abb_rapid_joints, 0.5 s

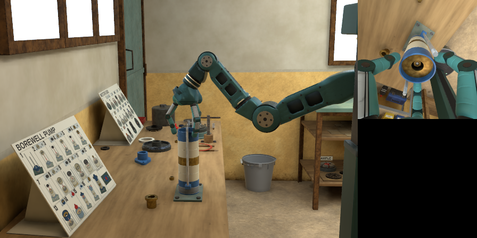R joints -71 56 82 13 -99 167, 242 547 228, 0 0 -100, 1 -100 0, 75, tips 0 -46 152, 39 23 152, -40 23 152. Torso joints 597. Base. Camera -1220 456 565, 98 8 -20, 8 -100 -2
MoveAbsJ [-71.1,55.6,82.3,12.5,-99.4,167.2], vmax, fine, tool0;
g_MoveTo 74.9;
Set_thumb [0.0,-45.8,152.3];
Set_index [39.3,22.7,152.0];
Set_middle [-40.0,23.1,152.5];
Set_torso [597.4];
Set_base [0.0,0.0,0.0];

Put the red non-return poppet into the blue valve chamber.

MoveAbsJ [-71.1,61.5,81.4,12.8,-104.2,168.3], vmax, fine, tool0;
g_MoveTo 75.5;
Set_thumb [0.0,-45.2,152.4];
Set_index [39.0,22.3,152.1];
Set_middle [-40.2,23.1,152.5];
